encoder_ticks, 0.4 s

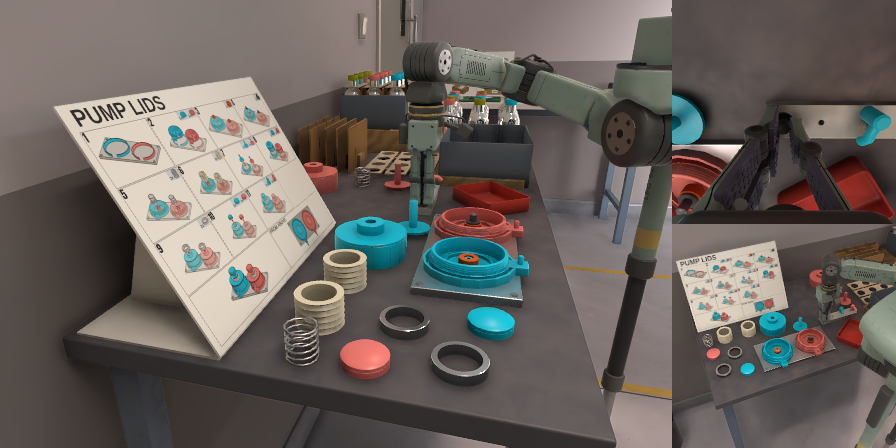R joints 81 98 -75 127 105 -98 63, 576 -105 36, 0 0 -100, -27 -96 0, 10. Torso joints 571. Base. Camera 712 797 315, 4 -94 -35, -100 -3 -2
2974,3158,1200,3496,3248,938,2769,10,571,0,0,2048

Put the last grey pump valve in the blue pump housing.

2973,3162,1207,3494,3255,934,2769,8,571,0,0,2048
